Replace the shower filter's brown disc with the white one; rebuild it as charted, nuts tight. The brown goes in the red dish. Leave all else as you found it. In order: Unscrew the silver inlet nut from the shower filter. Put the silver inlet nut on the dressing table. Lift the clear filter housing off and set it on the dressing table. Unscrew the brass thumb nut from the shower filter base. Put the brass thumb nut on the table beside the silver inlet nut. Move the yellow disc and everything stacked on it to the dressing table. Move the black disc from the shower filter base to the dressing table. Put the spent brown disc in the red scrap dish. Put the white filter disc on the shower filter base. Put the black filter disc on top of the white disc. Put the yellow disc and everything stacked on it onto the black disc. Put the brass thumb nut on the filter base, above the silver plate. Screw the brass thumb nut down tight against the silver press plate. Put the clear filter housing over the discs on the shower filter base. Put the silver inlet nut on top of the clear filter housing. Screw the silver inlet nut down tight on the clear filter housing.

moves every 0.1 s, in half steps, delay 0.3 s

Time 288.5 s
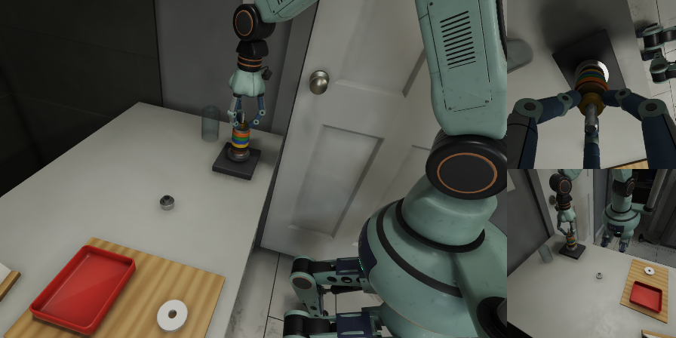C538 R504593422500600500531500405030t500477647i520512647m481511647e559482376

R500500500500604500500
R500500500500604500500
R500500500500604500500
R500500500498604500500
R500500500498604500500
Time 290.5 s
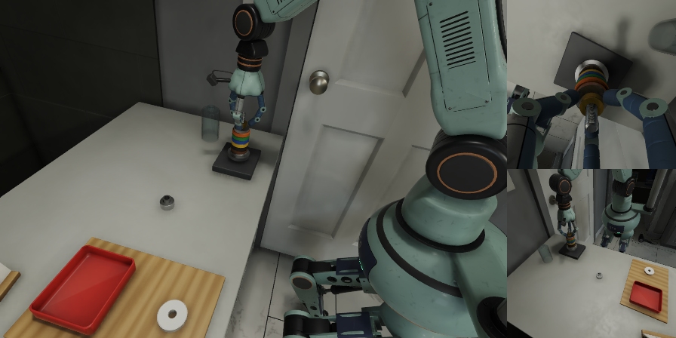C538 R504593422500600500541500591033t500475647i521512647m479512647e559482376

hold
hold
R500500500500496500500t500506500i495497500m505497500
R500500500500494500500
R500500500500494500500t500506500m505497500
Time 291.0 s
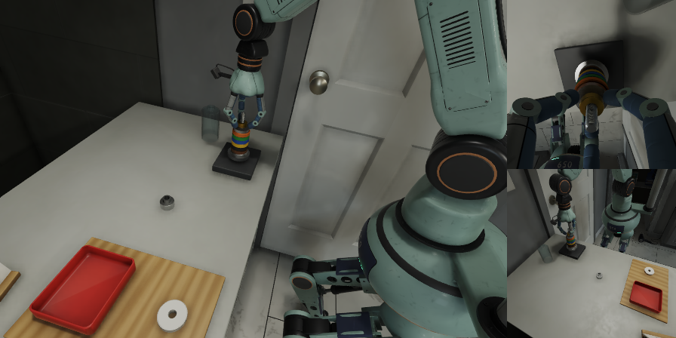C538 R504593422500600500578500562033t500475647i521512647m479512647e559482376

R500500500500490500500t500501500i499500500m505497500
R500500500500478500500t500504498i496498498m504498498
R500500500500466500500t500509496i490494495m510495495
R500502500500448500500t500511495i487491493m513493493
R500500500500432500500
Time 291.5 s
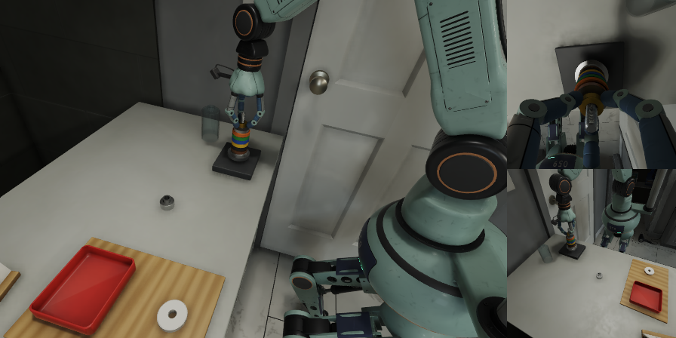C538 R504593422500600500574500567024t500480648i518511647m483510648e559482376

R500500500500416500500
R500500500500404500500
R500498500500396500500t500511495m513493493
R500498500500396500500t500512495i486491493m515492492
R500500500500398500500t500513494i485490492m516491491
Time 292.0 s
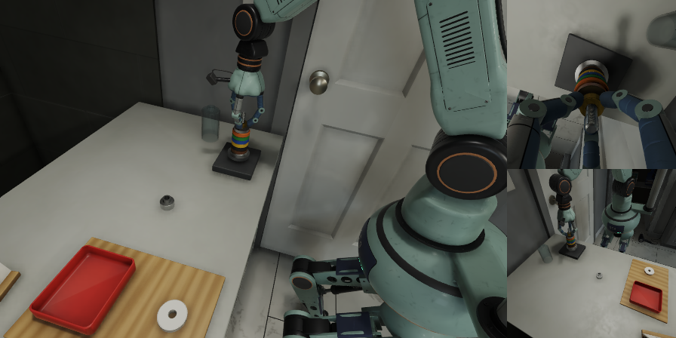C538 R504593422500600500530500595022t500481647i517510646m484509647e559483376

R500500500500396500500i484490491m517491490
R500500500500396500500
R500498500500396500500t500514494
R500498500500396500500
R500500500500398500500
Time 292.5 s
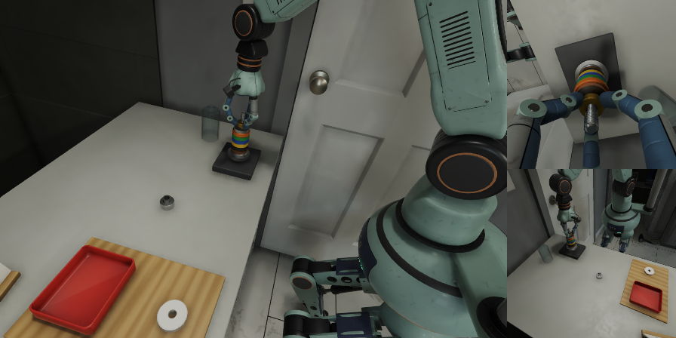C538 R504593422500600500439500579021t500482647i516509646m484509647e559483376

R500500500500398500500
R500498500500398500500
R500498500500398500500
R500500500500396500500
R500500500500396500500
